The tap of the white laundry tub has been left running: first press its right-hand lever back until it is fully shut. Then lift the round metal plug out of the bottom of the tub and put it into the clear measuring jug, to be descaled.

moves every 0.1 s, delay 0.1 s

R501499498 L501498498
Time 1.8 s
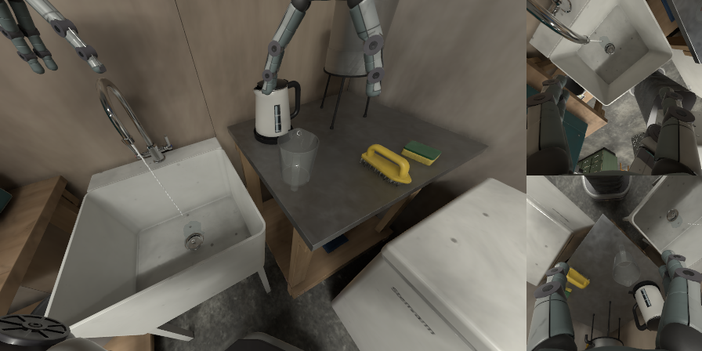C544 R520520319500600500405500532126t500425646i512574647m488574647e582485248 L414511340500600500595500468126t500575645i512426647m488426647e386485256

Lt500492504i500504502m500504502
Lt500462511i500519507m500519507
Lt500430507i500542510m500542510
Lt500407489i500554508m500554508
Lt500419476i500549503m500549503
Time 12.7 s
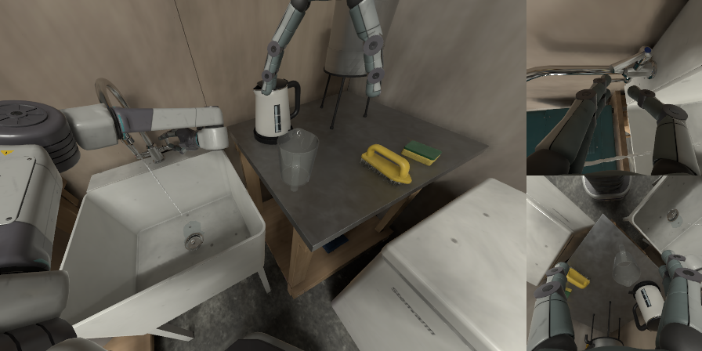C544 R520520319500600500405500532126t500425646i512574647m488574647e582485248 L400586399407516533515599494024t500528644i512486656m488487656e401533314

L489494514
L492493512t500499499
L495491509
L495490510t500495497
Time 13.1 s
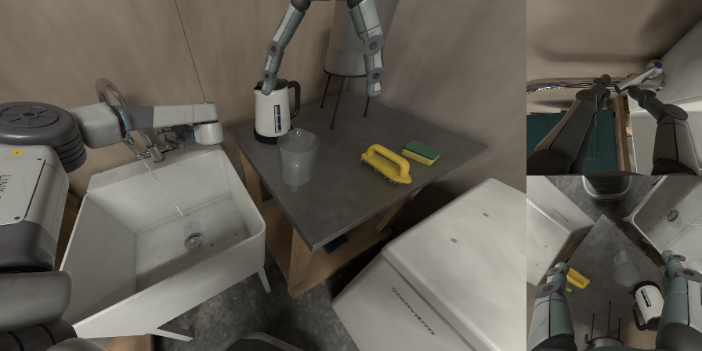C544 R520520319500600500405500532126t500425646i512574647m488574647e582485248 L396584405407516533514599494025t500529644i512487656m488487656e402533315

L495491511t500493497
L495492510t500491497
L496492509t500489496
L497492508t500487495
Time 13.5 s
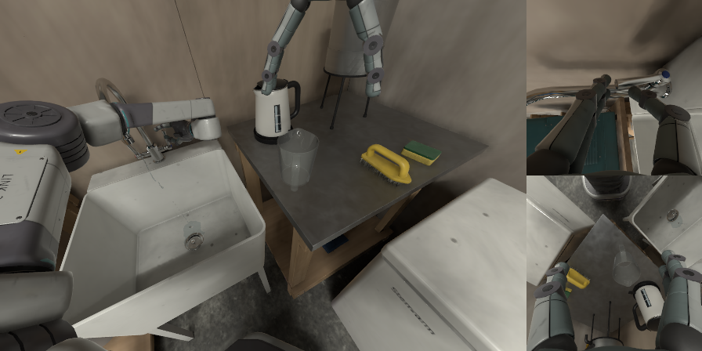C544 R520520319500600500405500532126t500425646i512574647m488574647e582485248 L394582409407516533515599494021t500525642i512487656m488487656e403533315

L497494508t500488496
L498495505t500493498
L498496503t500500502
Lt500508506
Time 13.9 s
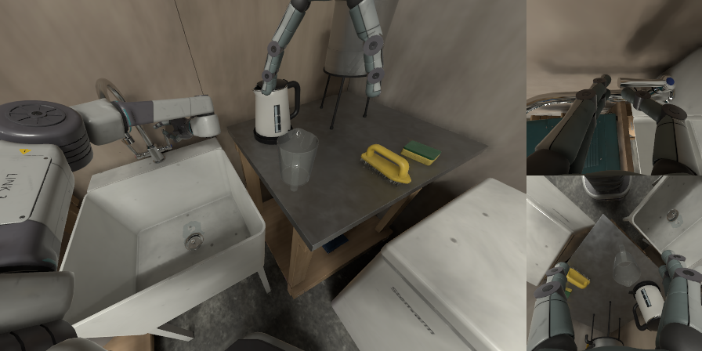C544 R520520319500600500405500532126t500425646i512574647m488574647e581485248 L394581411407516533515599493014t500518639i512487656m488487656e404533316

Lt500513508
L498498503t500515507
R502499500 L502500497t500520506
R503500499 L508503488501501499500t500525504
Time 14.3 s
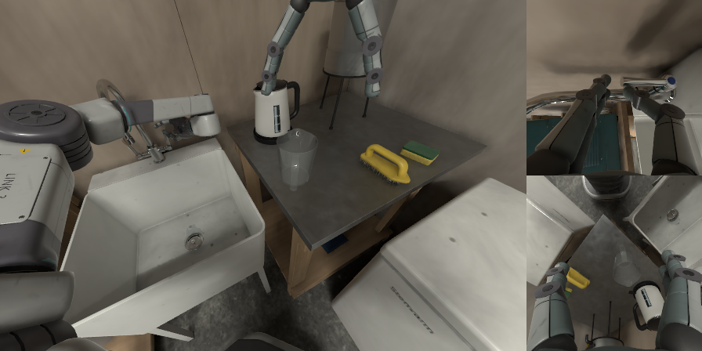C544 R520520319500600500405500532126t500425646i512574647m488574647e581485249 L394580411407516534515599494021t500525645i512487656m488487656e404533317

R505500497501500500500 L519507475499501496500t500513501
R508498492 L530508464498503493500t500497499
R511497490502500500500 L533512460496504490500t500488498
R511499492 L531519463494505487500t500488498
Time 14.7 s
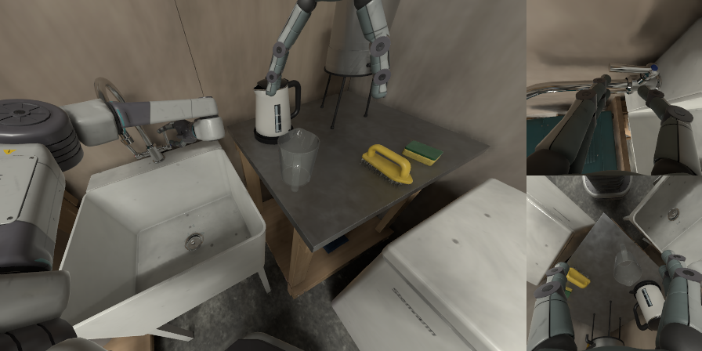C544 R523520317500600501405500532126t500425646i512574647m488574647e586484245 L403585399410523536522597491035t500539647i512487656m488487656e398531312

R510500494501500499500 L527525467492507484500t500491498
R510501495501500499500 L522529470492508484500t500497499
R511500494 L517529470492508486500
R512500493502500500500 L514531468491510487500t500499500
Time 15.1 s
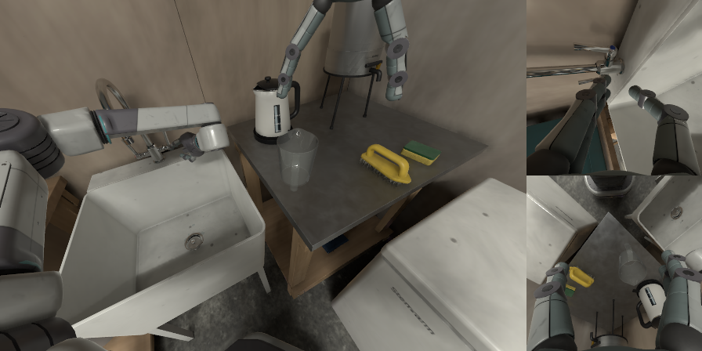C544 R527521315501600503405500532126t500425646i512574647m488574647e590485244 L414597386422546542540589477025t500529645i512487656m488487656e389534308

R514500492e514506499 L511531467490511487500t500498499
R513500492502500499500e515508501 L507531467491512488500
R513500493 L504533468491513489500t500498499
R514500493501500499500 L502535467490513490500
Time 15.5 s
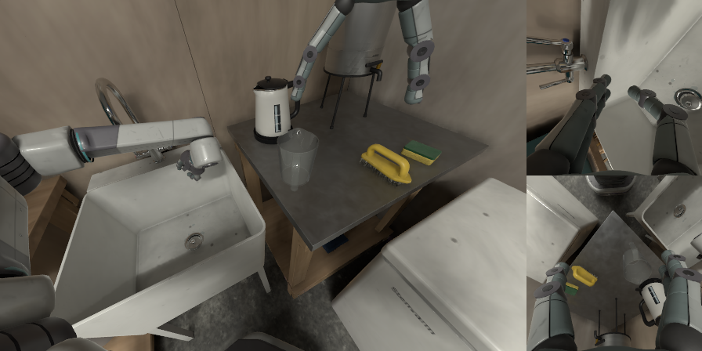C544 R532521313502600505405500532126t500425646i512574647m488574647e596487242 L418611373439565546549576458023t500528644i512487656m488487656e377540299

R513501492501500500500 L500535467490513490500
R513500493502500500500 L499535468491514490500
R514500493 L497539468491514490500
R513500493502500499500 L496542469491513491500
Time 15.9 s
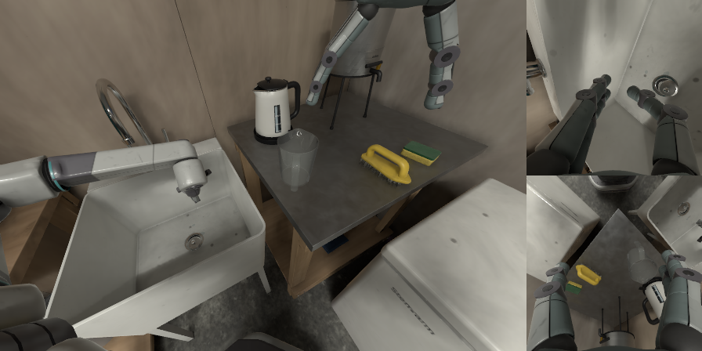C544 R538522311502600507405500532126t500425646i512574647m488574647e602488239 L419628360459579546549562438022t500527644i512487656m488487656e366548286

R512500493 L492545472491511492500
R512500493501500499500 L489547474492509493500
R511500494501500500500e507501493 L487548478492508494500
R511500494501500500500 L485548481493507494500
